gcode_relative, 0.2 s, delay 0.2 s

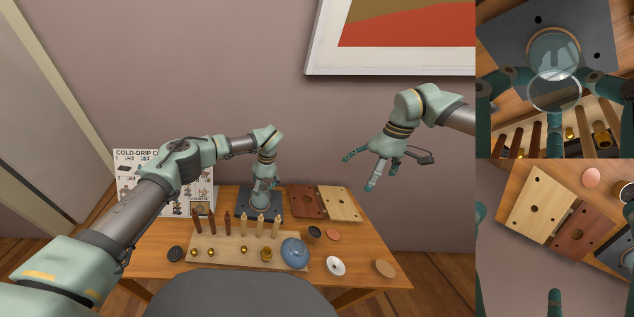R 528 -428 268, 0 0 -100, -1 100 0, 142, tips 0 -82 147, 71 41 147, -71 41 147. L 559 -80 137, 0 0 -100, 1 -100 0, 50, tips 0 33 146, 29 -17 146, -28 -16 146. Base. Camera 113 1 645, 78 3 -62, 4 -100 0

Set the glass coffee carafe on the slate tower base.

T2 G91 G1 X0.6 Y0.4 Z-4.1 A0.0 B0.0 C0.0 S34.7
